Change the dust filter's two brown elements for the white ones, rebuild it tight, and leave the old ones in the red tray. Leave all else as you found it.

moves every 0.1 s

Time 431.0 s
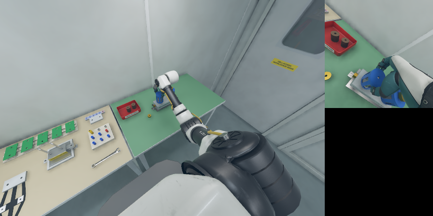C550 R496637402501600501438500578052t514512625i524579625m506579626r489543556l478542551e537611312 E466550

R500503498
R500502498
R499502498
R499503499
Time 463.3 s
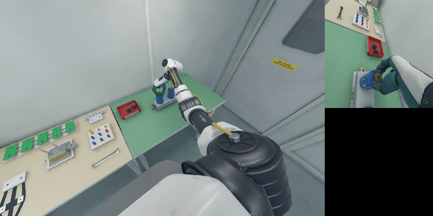C550 R496634401500600500401500489023t515527624i524565625m506566625r490540566l478540559e533590329 E466550

R500497498500482500500t500504499m500498499
R500497498500494500500t501524492i498489496m499490496r500500498l501500499
R500498498500509500500t503539481i497481492m499483491r500500497l501500497
R500497498501522500500m499483491
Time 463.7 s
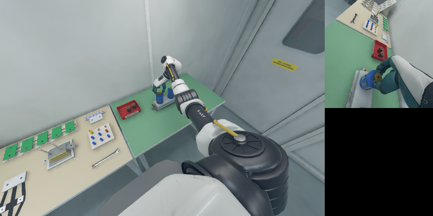C550 R497634401500600499402500478018t516530624i524562625m506564625r490540564l479540558e530586332 E466550

R499497498501529500500t503536483i497482493m499482492r500500497l501500497
R499497498500531500500t503533485i497483494m499483493r500500497
R499497498500539500500t502530487i497485494m500484493l500500498
R499497498500547500500t502525491i498488496m500487495r500500497l500500498
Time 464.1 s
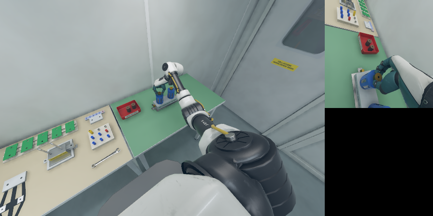C550 R496634401500600500403501524017t516531624i524562625m506564625r490540561l479540555e539600323 E466550

R499497498501552500500t501518494i498491497m500491497l500500498
R498498498501554500500t501514496i499493498m499493497r500501497l500501498
R499498498500554500500t500510497i499495499m500494498l500501498
R499498499500555500500t501509498i499496499m500495498r500501498
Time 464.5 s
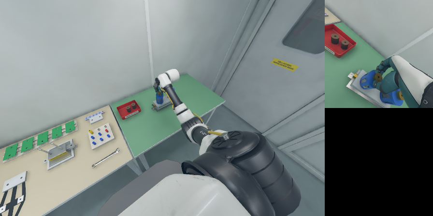C550 R496634401500600500447500585019t514530624i524563625m506565625r490541558l479540552e537611311 E466550

R499498499500557499500t501511497i499495498m500493497r499501498l500501499
R499498498500558499500t502516495i499492497m499491496
R500498498500557499500t502518494i499491497m499490496r499501499
R500498498499557499500t503522493i498490497m499488496r500502499
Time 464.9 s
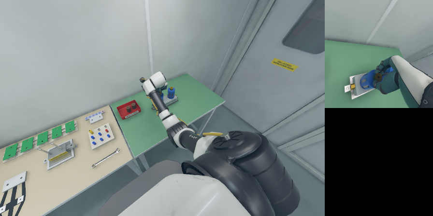C550 R496634402499600500525500597019t514530624i524562625m506565625r490542556l478541551e519612307 E466550

R500498498499557499500t503524491i498488496m500486494
R500498498499555499500
R500498498500549499500t503523492m500487495
R500497498500541499500t502522492i497489496
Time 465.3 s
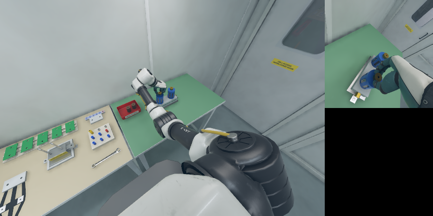C550 R496634402500600500585500552018t515530624i525562625m507565625r490543556l478542551e505600314 E466550

R500497498499536500500t502521493i497490497m499488495
R500497498499530500500t501513496i499494498m499492497
R500497497500516500500t500503499i500498499m500498499
R500497497500500500500t500499500i501501500m501501500
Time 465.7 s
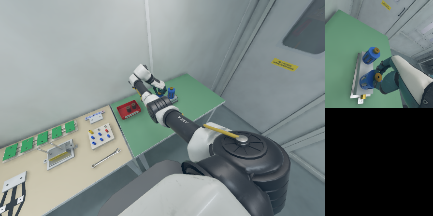C550 R497634402500600500599500514019t515530624i524563625m506565625r490543556l478541551e499586322 E466550

R499498497500483500500t500497500i500503500m501503500
R499498497500471500500t500495500i500506500m500506500r500499501l500500501
R500498497500465500500t500494500i499507500m499506500r500498504
R500498498500457500500t500496500m499502500r500499503l501498505
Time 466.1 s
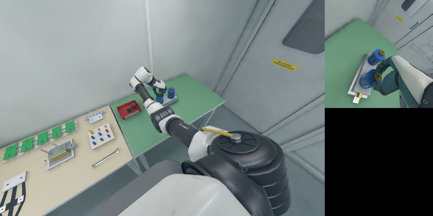C550 R496634402500600500588500547030t515524624i524569625m507571625r490542557l478541552e504598316 E466550

R500499499500449500500t500499500i499502500r500498506l500499503
R500499498500444500500r500500504l501497504
R501498498500444500500i500499500r500500504l501498503
R500498498500443501500r500500502l501499503
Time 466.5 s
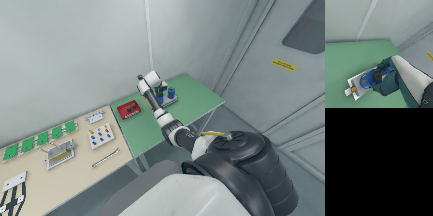C550 R496634401501600499531501595032t515523624i523571625m506571625r490541563l479538557e517611308 E466550

R500498499500444501500r500500502
R500498499500443501500r500500502
R500498499500443501500l500501501
R500498498500444501500r500499501
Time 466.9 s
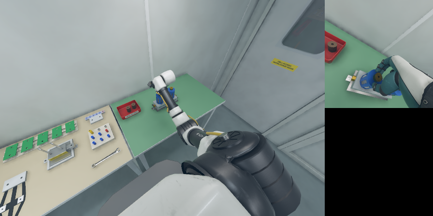C550 R496634401501600500451501587032t515523624i524570625m506570625r490541565l479539559e535612311 E466550

R500497499500446501500
R500497499499446501500
R500497499499448501500i500499500m500499500
R500497499499454501500t500504500i500495500m500495500
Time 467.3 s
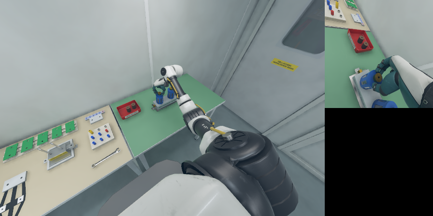C550 R496634401501600500404501529032t515523624i524570625m506570625r490540566l479539559e539601322 E466550

R500497499499464501500
R500497499499469501500t500504500i500495500m500495500
R501498498500472500500t500504500i500496500m500496500
R500497497500478500500m501500500
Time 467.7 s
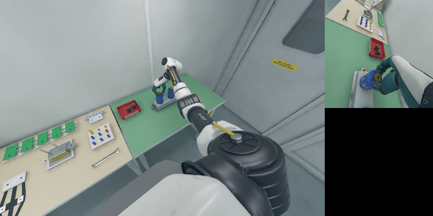C550 R496634402500600500402500481022t515527624i524564625m506565626r490540566l479539559e531588331 E466550

Rt501511497i499495498m500495498
Rt502529489i498486495m499486494r500500497l500500498
Rt504541479i497480492m499479490
Rt503533485i498485494m499484492r500500497l501500497
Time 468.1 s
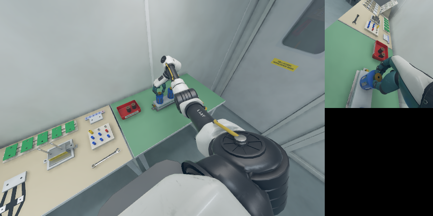C550 R497634401500600500404500472017t516530624i524562625m506564625r490540564l478539558e528584333 E466550

Rt502531487m499483493r500500497
R499497498t501527489i497487495m498485493r500500497l501501498
R498496498t501525490i498488496m500486494r500500497l501501498
R498496497t501523492i498490497m500488495r500500497l500500498
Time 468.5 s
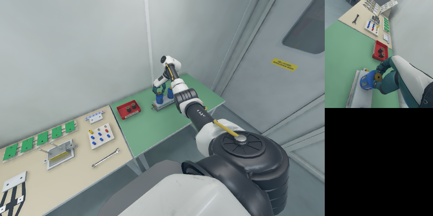C550 R496634401500600500404500473018t516530624i524562625m506564625r490540560l479540555e528584333 E466550

Rt500519494i499492498m500490496l500500498
Rt500516495i499494498m500492497r500501497l500500498
Rt500514496i499495499m500493498l500501498
Rt499512497i499496499m500494498
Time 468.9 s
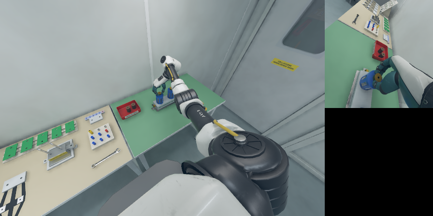C550 R496634401501600500404500473019t516529624i524562625m507564625r490541557l479540552e528584332 E466550

R499497498500502500500t500514496i499495499m499493497r499501499l500501499
R499497498500513500500t500515495l500501499
R500497498501523500500t500515496i499496499r499502499
R500497497501528501500t500514496m500494498
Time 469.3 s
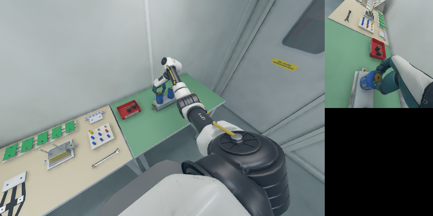C550 R496634401501600500401501489019t515528624i524561625m506563625r490542556l478542551e533591329 E466550

R499497498500532501500t500516495i499495498m500493497
R499497498500540500500
R499497498500547500500
R499497498501552500500t502517495m500491496
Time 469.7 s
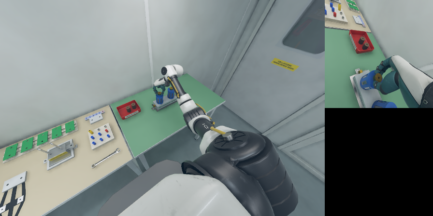C550 R496634401500600500410500543019t513529624i524561625m506564625r490543556l478542551e541604319 E466550

R499497498500554500500t503519494i499493498m500489496
R499497498500554500500t504520494
R499497498500556499500t504519494m499488495
R499497498500557499500t504517495
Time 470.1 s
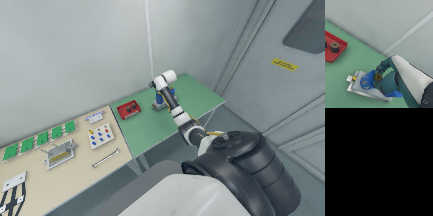C550 R496634401499600500467500594018t514531624i524562625m506565626r490543556l478542551e532613309 E466550

R499497498500557499500t503516495
R500497498500558499500t503515495m500489495
R500498498499558498500t502514496i498493498m500489496
R499498497499557498500
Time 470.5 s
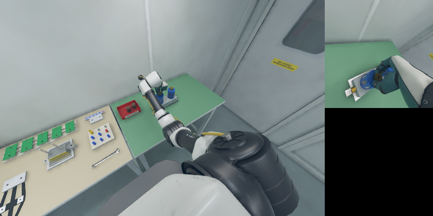C550 R496634401499600500547500588018t516530624i524562625m506565625r490543556l478542551e514610308 E466550

R499497497499556499500
R500497497499550499500
R500497496499541499500t501513496
R499497496499537499500m500490496
